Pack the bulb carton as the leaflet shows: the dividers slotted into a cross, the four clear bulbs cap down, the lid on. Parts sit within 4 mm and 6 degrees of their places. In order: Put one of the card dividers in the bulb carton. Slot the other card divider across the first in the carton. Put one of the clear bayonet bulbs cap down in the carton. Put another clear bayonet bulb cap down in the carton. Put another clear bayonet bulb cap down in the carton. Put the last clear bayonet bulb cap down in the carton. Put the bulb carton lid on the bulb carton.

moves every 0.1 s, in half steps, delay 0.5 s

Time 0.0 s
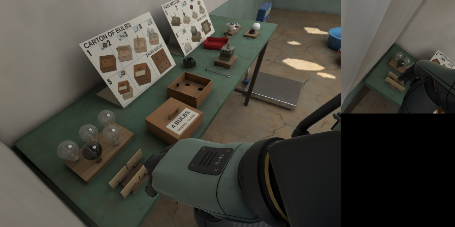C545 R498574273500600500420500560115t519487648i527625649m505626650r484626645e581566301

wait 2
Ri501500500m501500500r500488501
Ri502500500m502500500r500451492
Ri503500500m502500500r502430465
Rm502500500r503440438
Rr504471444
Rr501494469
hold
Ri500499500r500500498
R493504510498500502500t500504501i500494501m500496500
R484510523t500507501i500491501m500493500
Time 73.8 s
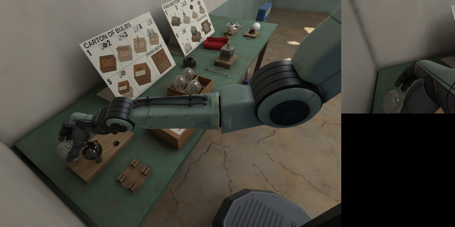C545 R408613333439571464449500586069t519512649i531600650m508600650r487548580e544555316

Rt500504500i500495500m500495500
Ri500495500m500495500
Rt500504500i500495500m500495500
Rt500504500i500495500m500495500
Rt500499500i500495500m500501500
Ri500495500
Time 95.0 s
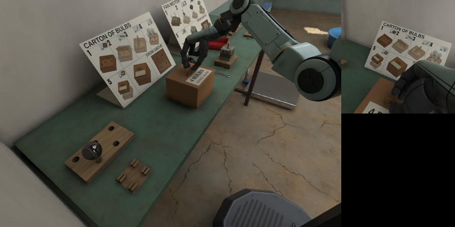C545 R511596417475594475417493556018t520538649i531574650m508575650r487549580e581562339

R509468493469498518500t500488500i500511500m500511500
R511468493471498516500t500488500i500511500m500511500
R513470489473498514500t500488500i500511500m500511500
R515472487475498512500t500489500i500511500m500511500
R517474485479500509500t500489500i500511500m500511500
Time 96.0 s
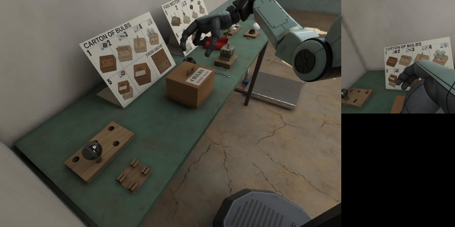C545 R515576412455563436417497556085t519504649i531609650m509608650r487549580e583558350

hold
hold
hold
hold
hold
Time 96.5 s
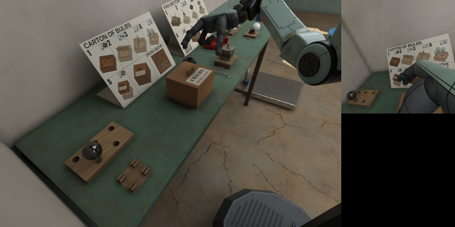C545 R519574408454558433417500557115t519488648i531622650m509625650r487549580e585559348

hold
hold
hold
hold
hold
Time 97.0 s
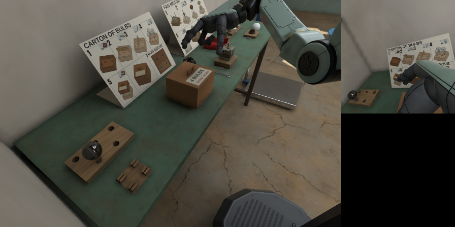C545 R519574408454557432417500556115t519487647i531621651m509626650r487549580e585559349

hold
hold
hold
hold
hold
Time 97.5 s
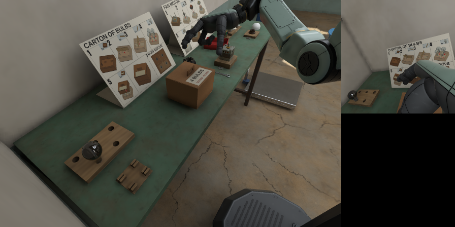C545 R519574408454557432417500556115t519487647i531621651m509626650r487549580e585559349

done
